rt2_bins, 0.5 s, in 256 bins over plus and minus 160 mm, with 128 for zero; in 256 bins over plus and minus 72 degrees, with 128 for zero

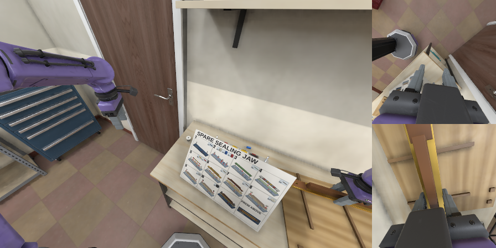R 337 -645 105, 0 0 -100, -95 32 0, 42. L 510 299 347, 0 0 -100, 99 14 0, 46. Base. Camera 132 2 708, 72 4 -69, 5 -100 0

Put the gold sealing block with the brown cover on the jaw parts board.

0 125 127 82 128 128 128 173 128 128 128 128 128 128 129 128 128 128
